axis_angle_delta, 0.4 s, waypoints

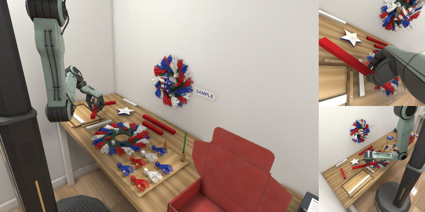R 334 152 924, -5 -5 -100, 78 -63 -1, 19, tips 20 36 149, 31 74 149, 9 74 150, -13 51 68. Camera -251 -872 1479, 70 59 -41, 66 -75 6

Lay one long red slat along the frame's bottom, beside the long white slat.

position: -5.6 12.5 -3.4; rotation: 0.13 -0.14 0.98 26.5; gripper: 0.4; thumb: 0.0 1.8 -0.5; index: -0.1 -0.8 -0.2; middle: -0.1 -1.1 -0.4; ring: 0.0 -0.1 0.0
